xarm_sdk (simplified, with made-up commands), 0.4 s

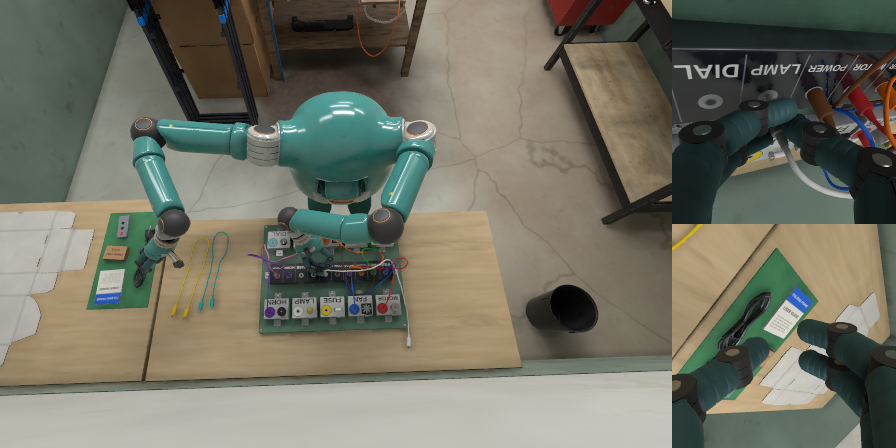R 377 -583 1017, 22 -61 -76, 68 -46 57, 18, tips 0 -18 146, 12 17 147, -12 17 147. L 380 -68 895, 46 40 -80, -22 92 34, 0, tips 0 7 144, 12 0 145, -12 -14 148. Base. Camera 649 -31 1951, -38 1 -93, 3 100 -1
right.set_servo_cartesian([376.7, -583.2, 1016.6, 143.1, 18.0, 42.7])
right.set_gripper_position(124)
right.move_thumb(0.0, -18.5, 145.6)
right.move_index(11.5, 16.8, 147.0)
right.move_middle(-11.5, 17.3, 146.9)
left.set_servo_cartesian([379.7, -67.6, 894.8, 157.0, 30.2, -178.8])
left.set_gripper_position(0)
left.move_thumb(0.0, 7.3, 143.5)
left.move_index(11.5, 0.3, 144.7)
left.move_middle(-11.5, -14.4, 147.7)
base.move(0.0, 0.0, 0.0)

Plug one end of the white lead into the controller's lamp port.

right.set_servo_cartesian([377.0, -583.2, 1016.4, 143.1, 18.1, 42.7])
right.set_gripper_position(126)
right.move_thumb(0.0, -18.1, 145.5)
right.move_index(11.5, 17.1, 147.1)
right.move_middle(-11.5, 17.6, 147.0)
left.set_servo_cartesian([379.7, -67.5, 892.0, 157.1, 30.1, -178.9])
left.move_thumb(0.0, -14.6, 129.8)
left.move_index(11.5, 15.6, 136.1)
left.move_middle(-11.5, 7.1, 138.1)
base.move(0.1, 0.1, 0.0)
